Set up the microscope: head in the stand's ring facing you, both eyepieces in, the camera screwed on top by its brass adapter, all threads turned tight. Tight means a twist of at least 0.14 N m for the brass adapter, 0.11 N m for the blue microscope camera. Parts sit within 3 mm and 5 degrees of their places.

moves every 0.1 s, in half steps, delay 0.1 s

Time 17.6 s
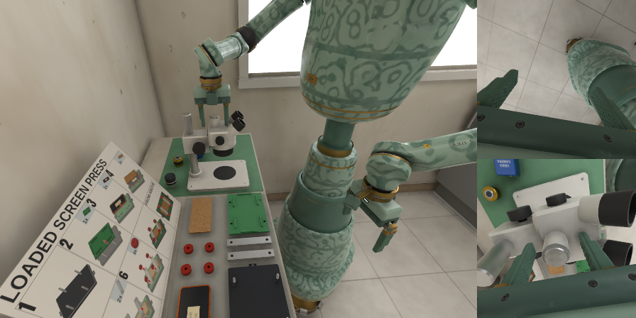C535 R475587430501600499600500507066e503531497 L576625350501600500474500597110e636533337

R487426527496500499500
R472420556491498498500
R459434587482496497500
R451452604476494497500
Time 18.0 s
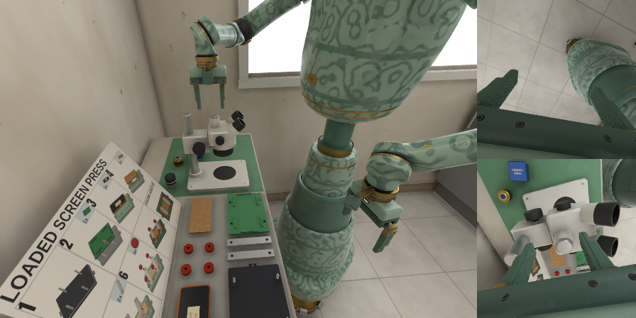C535 R472572437501600494600500508066e499525505 L576625350501600500474500597110e636533337

R447466611472492496500
R445472614470492496500e537494598
R445478614470492496500e538494581
R445482614472492496500
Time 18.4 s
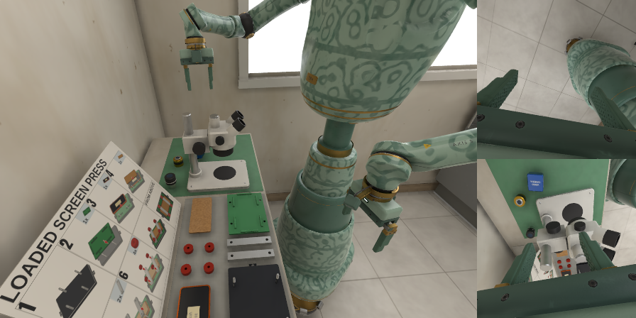C535 R459564463505596471599499515066e506522531 L576624350501600500474500597110e636533337

R444484616472492496500
R445490614472492496500
R445496614472492496500
R447504611474494495500
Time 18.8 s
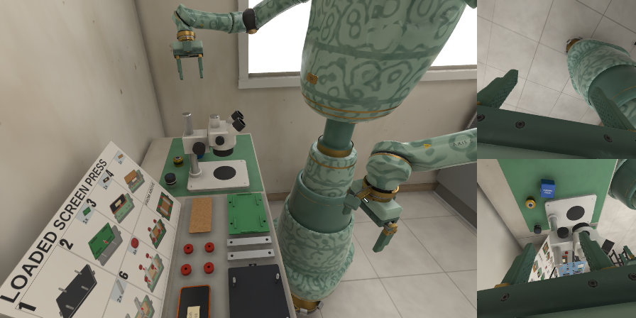C535 R448562484510588454598499520066e509519538 L576624350501600500474500597110e636533337

R457516589480496497500
R471528565491498498500
R487524533498498501500
hold
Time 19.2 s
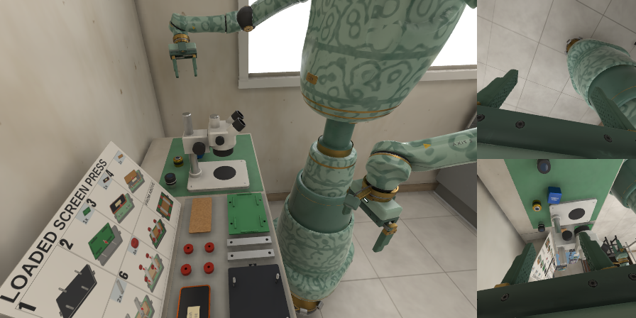C535 R440566502514581443597499522066e506516536 L576624350501600500474500597110e636533337

hold
R499500498
hold
hold
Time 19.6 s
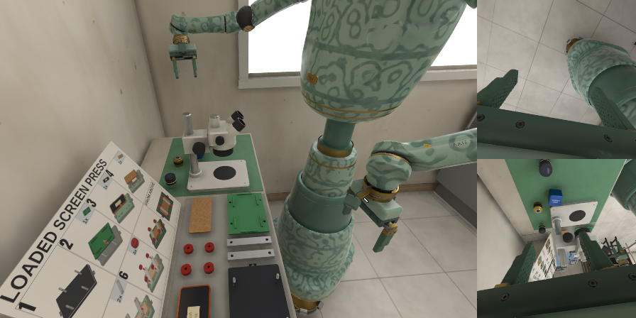C535 R440566502513582444597500523066e505516535 L576624350501600500474500597110e636533337

hold
R502504499 L500504500
R502512499e499516498 L500512500e499510498
R500524500e499530498 L500522500e500520494
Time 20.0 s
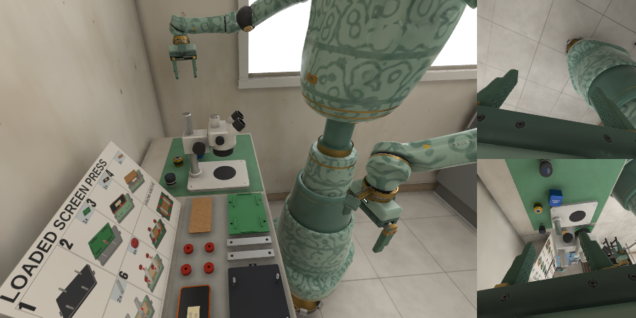C535 R440567502513582444597500523066e505517534 L576626350501600500474500597110e636534337

R500534500e498540501 L500532500e500530494
R500540500e498544501 L500540500e499536496
R501550502e498546499 L502550499e496542499
R500548500e498546499 L502548499e496540499
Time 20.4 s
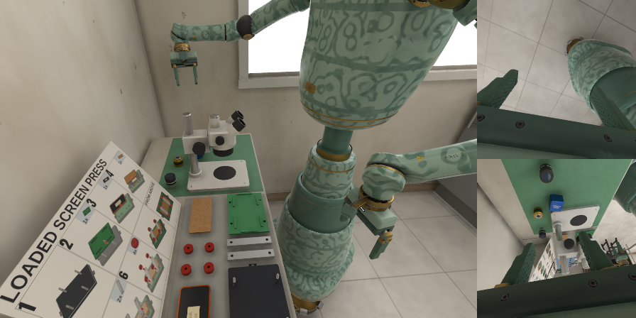C535 R440576502513582444597500523066e505526534 L576634350501600500474500597110e635542337

R500544500e498544501 L501544502e497538497
R500538500e499542504 L501538502e498536494
R501536502e499542504 L500538500e499536496
R502542499499500498500e499544504 L502540499e498538499
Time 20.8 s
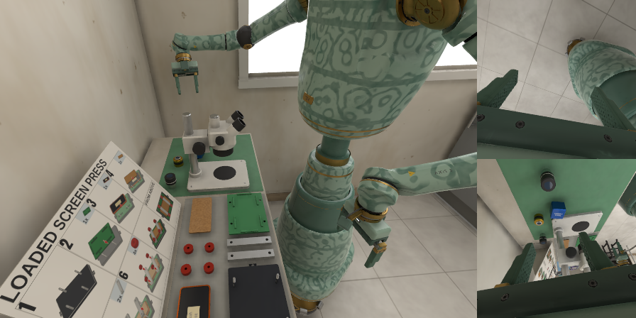C535 R440584502513582444597500523066e505533535 L576642350501600500474500597110e634548336

R500544500e497544505 L500542500e497538497
R500546500e499548504 L500544500e497540497
R500540500e500546506 L500542500e497538497
R500540500e500544506 L502542499e497538497
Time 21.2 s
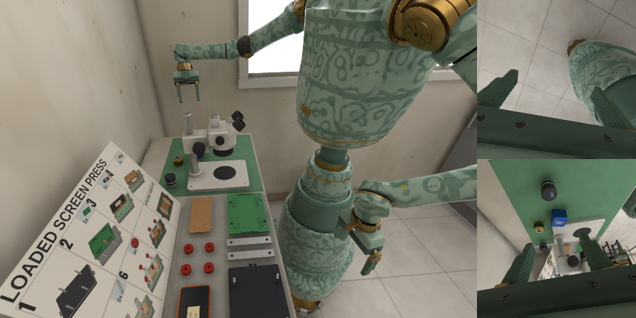C535 R440594502514582444597499523066e505543536 L576652350501600500474500597110e634556336

R500540500e500544508 L502540501e497538497
R500540500e500546508 L500540500e497538497
R500546500e500548508 L500546500e496540499
R500544500e500546508 L500544500e495540497
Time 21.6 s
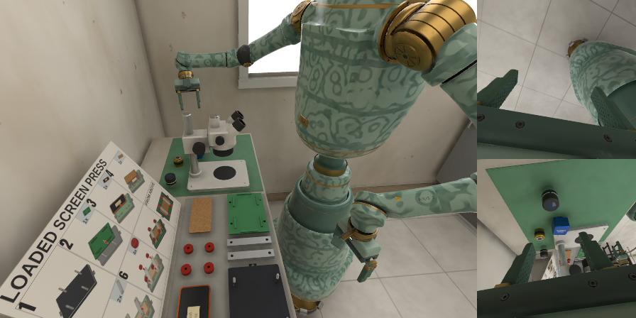C535 R440603502514582444597499523066e505553537 L576661350501600500474500597110e633564335

R502544499e500546508 L500544500e495540497
R502540499e501544510 L500540500e497536497
R502542499e500544508 L500542500e496538499
R500538500e500542508 L500540500e498536499
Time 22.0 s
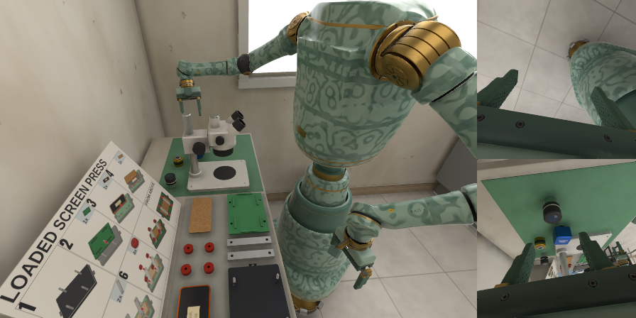C535 R440612502514582444597499523066e505563539 L576670350501600500474500597110e632572334

R500538500e498542509 L500540500e495536497
R501536502e499540513 L500538500e497534497
R500530500e500538515 L500532500e498532494
R500518500501500502500e499526513 L500520500e499522496
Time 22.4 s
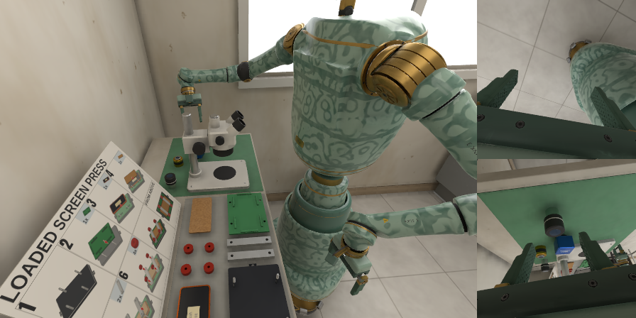C535 R440621502514582444597499523066e504573542 L576679350501600500474500597110e631582334

R500508500e500512508 L500510500e499510498
hold
hold
hold
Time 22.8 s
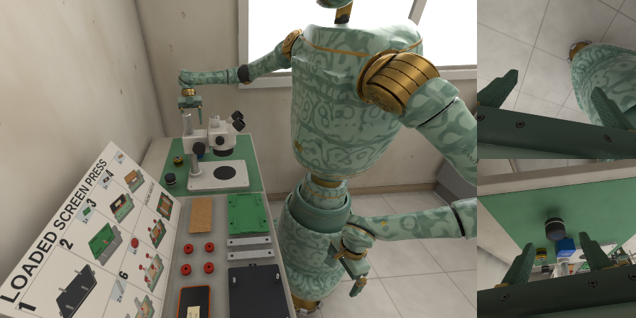C535 R440622502513582444597500523066e504575543 L576680350501600500474500597110e631583333

hold
R502514487
R502530472
R505548461
R507554460
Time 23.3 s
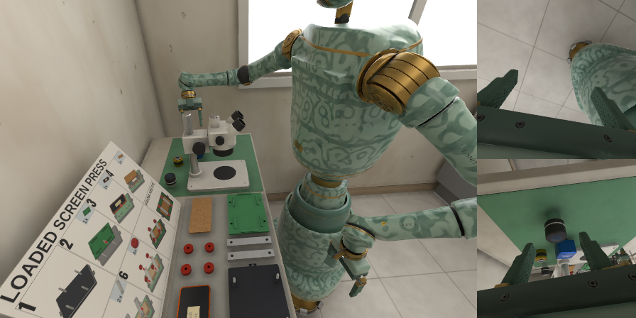C535 R440625499513582444597500523066e504576542 L576680350501600500474500597110e631583333

R508550464
R505536476
R505520488
R503506495
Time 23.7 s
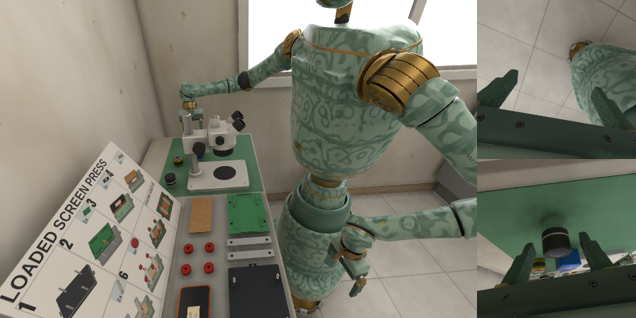C535 R442635492514582444597500523066e505582537 L576680350501600500474500597110e631583333

hold
hold
R500500500500500500460
R500500500500500500460
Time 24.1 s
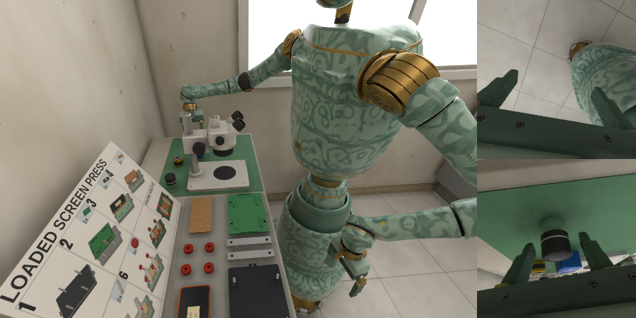C535 R442636491513582444597500523066e505582537 L576680350501600500474500597110e631583333

R500500500500500500460
R500500500500500500462
R500494500
R500468500
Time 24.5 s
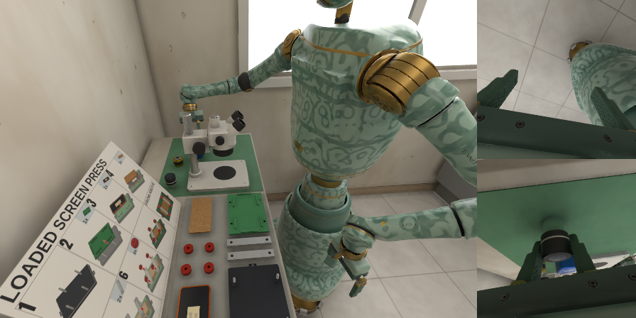C535 R442636491513582444597500523038e505582537 L576680350501600500474500597110e631583333

R504436499501498502500
R512404490505490503500
R524386481509480504500
R539384468516468504500
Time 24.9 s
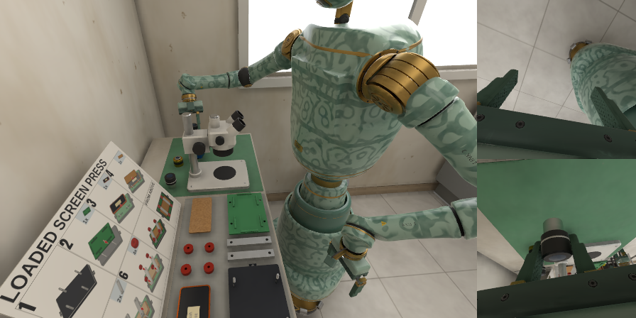C535 R443621490514584447596501527038e505578541 L576680350501600500474500597110e631583333

R550390458521458507500
R558400450524452510500
R562404442522450512500
R567412437521452515500
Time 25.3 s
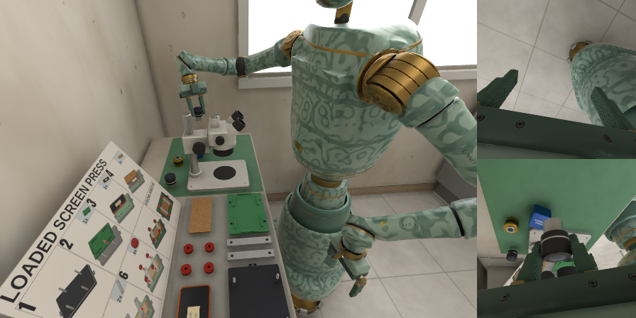C535 R454599481521592466584501554038e499566543 L576680350501600500474500597110e631583333

R570418432519452515500
R575424428518452518500
R576430424516450518500
R575436422514450521500e449422440
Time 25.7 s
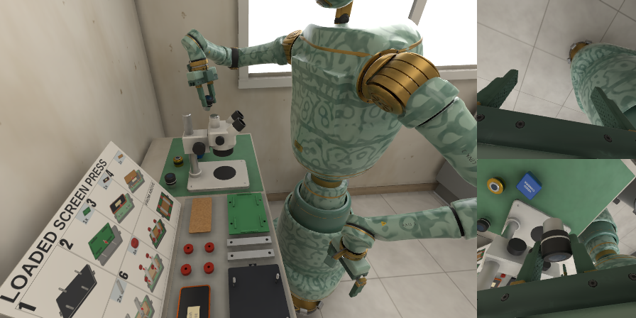C535 R471581465516598489557501582038e488553534 L576680350501600500474500597110e631583333

R576440418512452521500e450416427
R579446415509452524500e456416413
R583454412507452525500e462422398
R583462407505452526500
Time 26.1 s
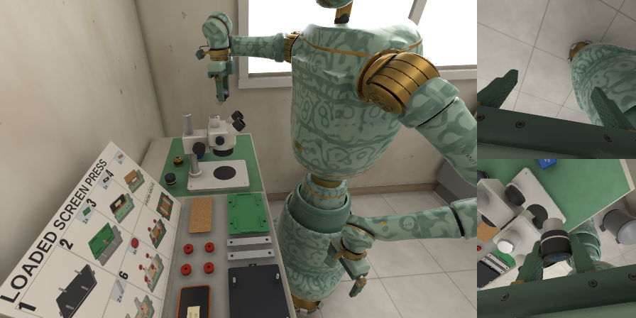C535 R487570448499600500525500597038e478535517 L576680350501600500474500597110e631583333

R585476407505452524500
R583498407502458520500
R577520413499468517500e495502374
R554540441498480509500e499530411
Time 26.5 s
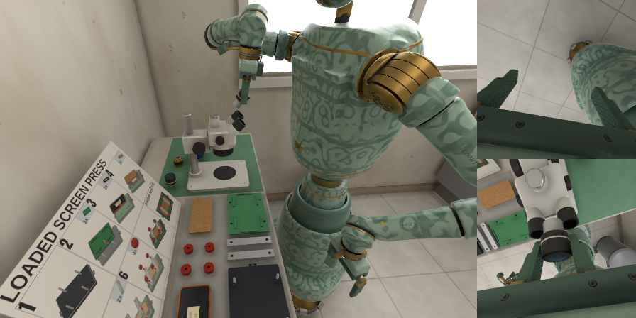C535 R502568431485599501498499600038e475528496 L576680350501600500474500597110e631583333

R529550471
R512536490498496501500
hold
hold
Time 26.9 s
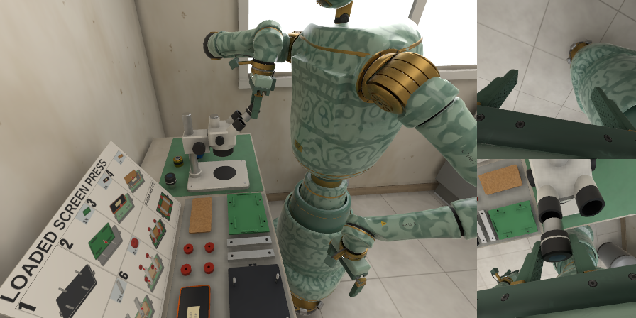C535 R507576425482598499492500600038e475534484 L576680350501600500474500597110e631583333

hold
R498500501
R496502499
R493504498
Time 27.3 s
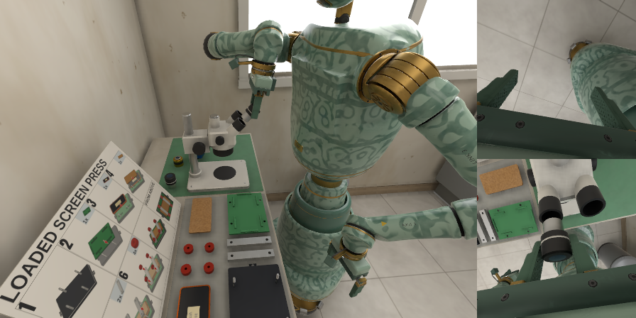C535 R507576425482598499492500600038e475534484 L576680350501600500474500597110e631583333

R493506498499500498500
R491506498
R492506500
R492506500
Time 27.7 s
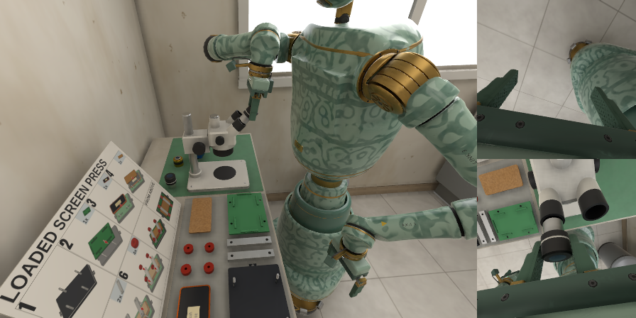C535 R505578425483599498492500600038e475537485 L576680350501600500474500597110e631583333

R494508500
R491508498
R489508499
R492506500
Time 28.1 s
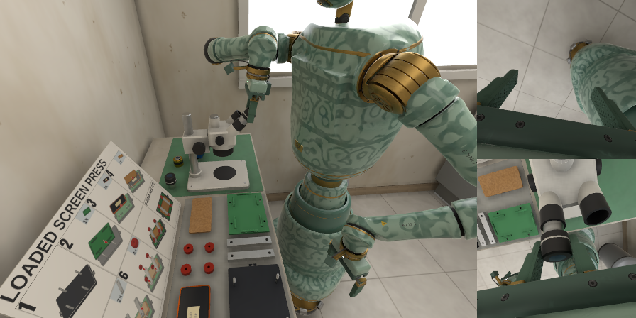C535 R503580424484599499492500600038e475539486 L576680350501600500474500597110e631583333

R492504500
R492506500
R491506498501502502500
R491506498
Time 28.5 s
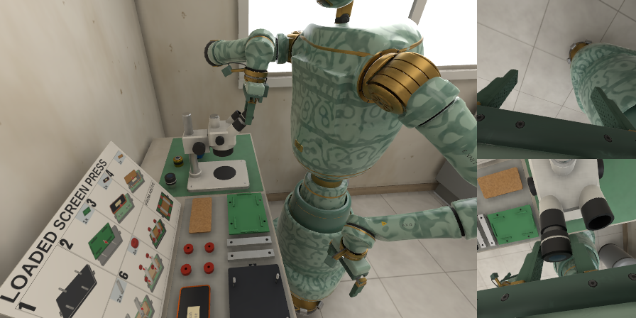C535 R502582424483599499492500600038e475541486 L576680350501600500474500597110e631583333

R492506500
R492506500
hold
R500498500
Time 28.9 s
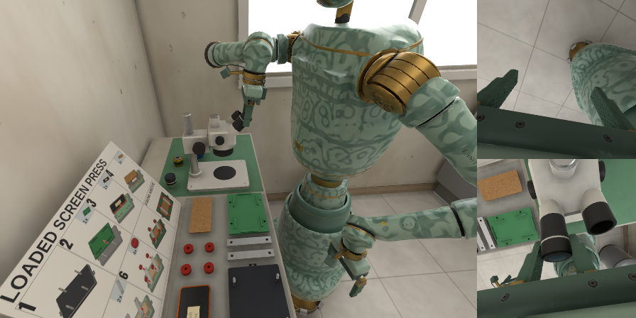C535 R501583424483598499492500600038e475542487 L576680350501600500474500597110e631583333

hold
hold
hold
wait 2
R498498501500500500511
